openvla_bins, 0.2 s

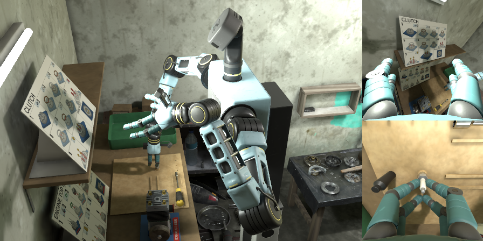R -142 216 1952, -7 84 54, 11 54 -83, 7, tips 19 -11 131, 19 13 131, -19 6 131, -19 -7 131. L -117 -14 1135, -81 4 58, 40 -69 60, 112, tips 19 66 131, 19 -66 131, -19 -66 131, -19 66 131. Base. Camera 1305, -3 -83 -55

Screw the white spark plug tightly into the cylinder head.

128 128 128 128 128 128 0 128 135 125 128 118 122 128 118 122 128 138 122 128 128 128 128 128 128 255 128 128 128 128 128 128 128 128 128 128 128 128 128 128 128
